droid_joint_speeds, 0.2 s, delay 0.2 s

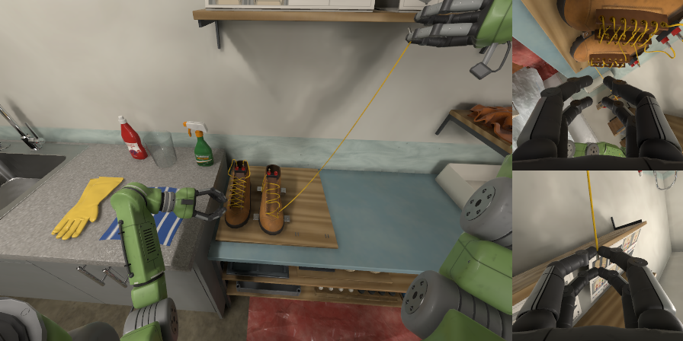R joints 37 59 65 19 116 -114 -70, 634 -296 681, 69 71 -16, -64 70 32, 0, tips 18 -8 147, 18 8 147, -18 5 146, -18 -5 146. L joints 24 3 25 101 122 -138 -131, 513 153 208, 34 -82 -45, 83 3 56, 14, tips 18 15 147, 18 -15 147, -18 -15 146, -18 15 147. Torso joints 673. Base. Camera 116 13 727, 74 4 -67, 6 -100 1

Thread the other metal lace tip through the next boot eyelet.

[0.04, 0.28, -0.22, -0.11, 0.04, -0.02, -0.04, 1.00, 0.000, 0.000, 0.000, 0.000, 0.000, 0.000, 0.000, 0.000, 0.000, 0.000, 0.000, 0.000, 0.00, 0.00, 0.00, 0.00, 0.00, 0.00, 0.00, 0.89, 0.000, 0.000, 0.000, 0.000, 0.000, 0.000, 0.000, 0.000, 0.000, 0.000, 0.000, 0.000, 0.000, 0.000, 0.000, 0.00]
